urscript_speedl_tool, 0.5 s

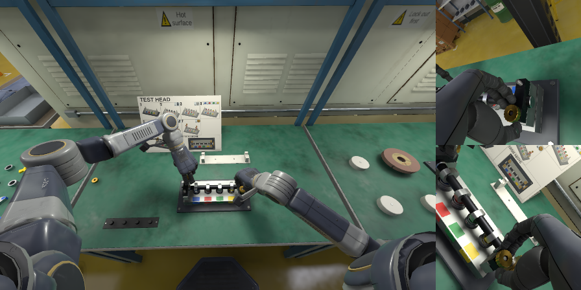R 98 590 285, 1 100 0, -42 0 91, 28, tips 14 25 124, 23 67 125, 7 69 125, -10 43 56, -22 42 51. L -134 590 335, 0 100 0, -57 0 82, 28, tips 15 -26 124, 24 -69 125, 6 -68 125, -10 -43 57, -22 -42 51. Base. Camera 711, 0 75 66, 100 0 0

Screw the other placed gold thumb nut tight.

speedl(in_tool([0.000, -0.001, 0.000, 0.01, 0.00, -1.82]), a=5) # right
rq_move(172) # right
set_thumb([0.003, -0.002, 0.000]) # right
set_index([0.000, 0.003, 0.000]) # right
set_middle([0.000, 0.000, 0.000]) # right
set_ring([0.000, -0.005, 0.012]) # right
set_little([0.001, -0.004, 0.010]) # right
speedl(in_tool([0.000, 0.002, 0.000, -0.02, 0.00, -1.83]), a=5) # left
rq_move(171) # left
set_thumb([0.000, 0.001, 0.002]) # left
set_index([0.000, -0.003, 0.000]) # left
set_middle([0.002, -0.001, 0.002]) # left
set_ring([0.000, 0.004, 0.011]) # left
set_little([0.002, 0.005, 0.010]) # left
set_base([0.000, 0.000, 0.000])
